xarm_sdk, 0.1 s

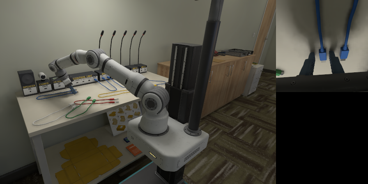R 243 -663 816, -41 5 -91, -13 -99 1, 32. Base. Camera 605 507 1301, -60 -70 -38, -77 63 3
arm.set_servo_cartesian([243.5, -663.4, 815.8, 179.6, 24.6, -7.8])
arm.set_gripper_position(245)
base.move(0.0, 0.0, 0.0)

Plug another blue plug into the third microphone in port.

arm.set_servo_cartesian([243.6, -663.3, 815.8, 179.6, 24.6, -7.8])
arm.set_gripper_position(0)
